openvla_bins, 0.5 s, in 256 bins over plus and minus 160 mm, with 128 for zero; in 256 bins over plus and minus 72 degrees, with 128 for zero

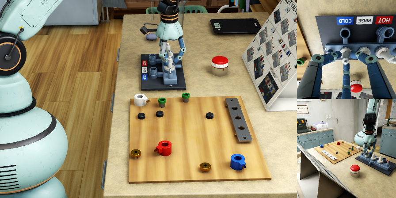R 75 -143 1757, 2 86 50, 50 -45 74, 26, tips 0 -23 146, 16 9 147, -19 11 147. Base. Camera 1697, -2 -87 -50

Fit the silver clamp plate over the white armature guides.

136 95 94 128 131 130 129 128 121 128 134 131 128 122 132 128 128 128 128
